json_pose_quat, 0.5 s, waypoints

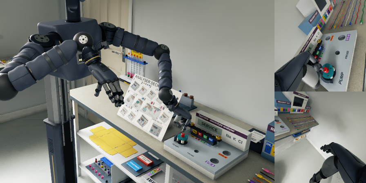R 487 -257 459, 0 0 -100, 100 0 0, 96, tips 15 -12 123, 21 106 124, 4 106 125, -13 107 122, -28 104 102. L 579 239 125, 0 0 -100, -80 -60 0, 0, tips 21 -44 80, 17 -48 125, 6 -44 74, -10 -40 67, -22 -38 60. Base. Camera 1116 -1002 894, -52 76 -39, 82 57 3
{"right": {"position": [0.487, -0.257, 0.459], "rotation": [0.000, -0.708, -0.707, 0.000], "gripper": 0.096, "thumb": [0.015, -0.012, 0.123], "index": [0.021, 0.106, 0.124], "middle": [0.004, 0.106, 0.125], "ring": [-0.013, 0.107, 0.122], "little": [-0.028, 0.104, 0.102]}, "left": {"position": [0.579, 0.239, 0.125], "rotation": [0.001, -0.893, 0.450, 0.001], "gripper": 0.000, "thumb": [0.021, -0.044, 0.080], "index": [0.017, -0.048, 0.125], "middle": [0.006, -0.044, 0.074], "ring": [-0.010, -0.040, 0.067], "little": [-0.022, -0.038, 0.060]}, "base": [0.000, 0.000, 0.000]}

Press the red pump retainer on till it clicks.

{"left": {"position": [0.578, 0.240, 0.106]}}
